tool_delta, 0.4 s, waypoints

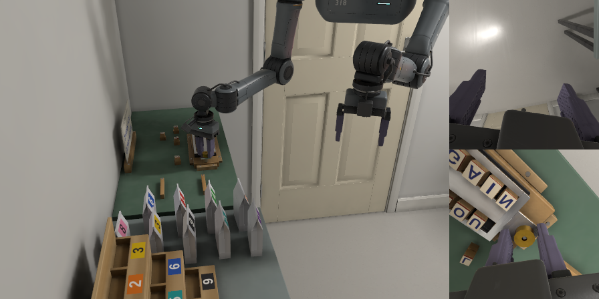R -86 715 1276, 0 100 1, 86 0 -50, 33. L 335 482 920, 0 100 0, -95 0 30, 94. Base. Camera 773, -1 48 87, 100 2 0

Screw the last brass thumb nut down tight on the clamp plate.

R500500500499499391500 L500500500 B500500500
